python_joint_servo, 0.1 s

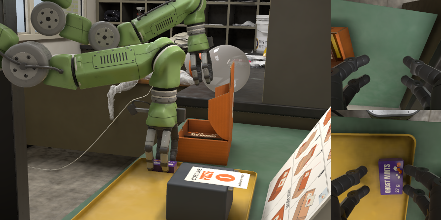R joints -20 -25 70 56 44 -125 -26, 437 -67 30, 0 0 -100, 0 100 0, 57, tips 19 -37 146, 18 36 147, -18 37 147, -18 -37 146. L joints 27 -27 88 58 57 -137 -62, 465 369 176, 21 0 -98, -2 100 0, 53, tips 18 34 147, 18 -34 147, -18 -35 146, -18 35 146. Torso joints 704. Base. Camera 669 -995 369, -23 95 -22, 97 24 3
right.servo_j([-0.349, -0.437, 1.214, 0.973, 0.766, -2.177, -0.455])
right.gripper.move(0.057)
right.move_thumb(0.019, -0.037, 0.146)
right.move_index(0.018, 0.036, 0.147)
right.move_middle(-0.018, 0.037, 0.147)
right.move_ring(-0.018, -0.037, 0.146)
left.servo_j([0.473, -0.474, 1.534, 1.007, 1.003, -2.398, -1.074])
left.gripper.move(0.053)
left.move_thumb(0.018, 0.034, 0.147)
left.move_index(0.018, -0.034, 0.147)
left.move_middle(-0.018, -0.035, 0.146)
left.move_ring(-0.018, 0.035, 0.146)
torso.move(0.704)
base.move(0.000, 0.000, 0.000)

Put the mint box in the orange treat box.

right.servo_j([-0.345, -0.439, 1.205, 0.974, 0.757, -2.164, -0.453])
right.move_index(0.018, 0.037, 0.147)
left.move_index(0.018, -0.034, 0.146)
